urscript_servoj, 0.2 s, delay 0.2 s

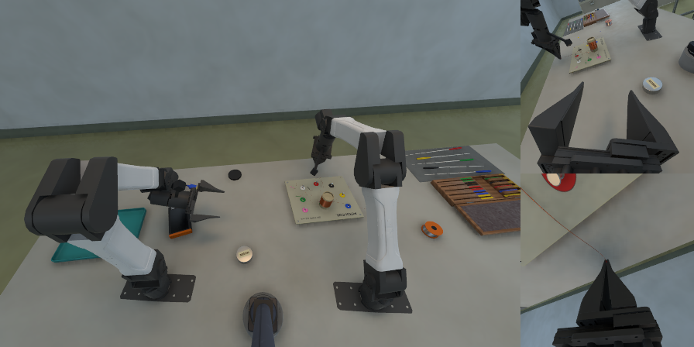R joints 10 44 66 48 96 22, 561 -217 22, 38 -4 -92, 22 97 5, 1. L joints -6 -1 141 45 19 58, 265 146 129, 6 -94 -33, -90 9 -42, 75. Camera -81 3 645, 68 3 -73, 4 -100 0
servoj([0.1659, 0.7713, 1.1587, 0.8306, 1.6692, 0.3758]) # right
rq_move(253) # right
servoj([-0.0976, -0.0150, 2.4525, 0.7937, 0.3359, 1.0128]) # left
rq_move(0) # left

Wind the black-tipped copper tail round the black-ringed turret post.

servoj([0.1660, 0.7334, 1.1909, 0.7823, 1.6036, 0.1711]) # right
rq_move(255) # right
